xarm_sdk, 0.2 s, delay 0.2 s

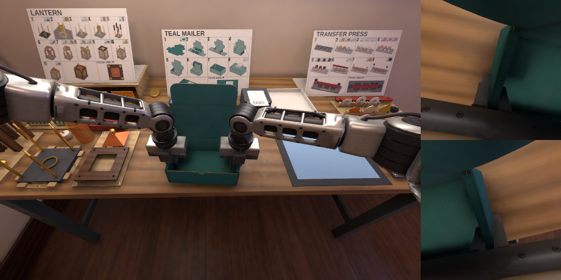R 441 -62 852, 0 0 -100, 0 -100 0, 9. L 439 148 850, 0 0 -100, 0 -100 0, 9. Base. Head 3 48. Camera 116 4 1337, 67 3 -74, 5 -100 0
right.set_servo_cartesian([440.9, -61.9, 852.2, -180.0, 0.0, -0.2])
right.set_gripper_position(70)
left.set_servo_cartesian([438.7, 148.3, 849.6, -179.8, -0.1, -0.1])
left.set_gripper_position(70)
base.move(0.0, 0.0, 0.0)
head.move(3.0, 47.9)

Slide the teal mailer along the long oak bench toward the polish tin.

right.set_servo_cartesian([442.1, -61.5, 851.0, -179.9, 0.2, 0.0])
right.set_gripper_position(4)
left.set_servo_cartesian([440.6, 147.4, 848.3, -179.8, 0.1, 0.0])
left.set_gripper_position(36)
base.move(100.4, -1.8, -1.9)
head.move(3.1, 47.9)
